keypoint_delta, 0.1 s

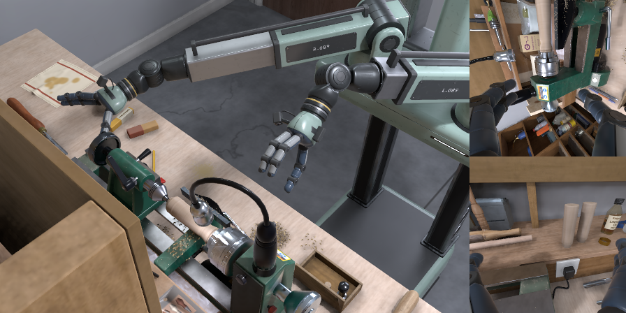R -429 964 1002, -78 21 -59, -61 -3 79, 126, tips 0 -100 127, 12 100 130, -12 102 129. L 85 850 718, -48 50 -72, 43 85 30, 98, tips 0 58 146, 12 -57 147, -12 -57 147. Camera 1222, -1 74 68, 100 1 0

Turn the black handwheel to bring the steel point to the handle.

R509456509502500499500501498t500495495i500502498m500500500 L501500500501503502497495499t500500500i500501500m500500500
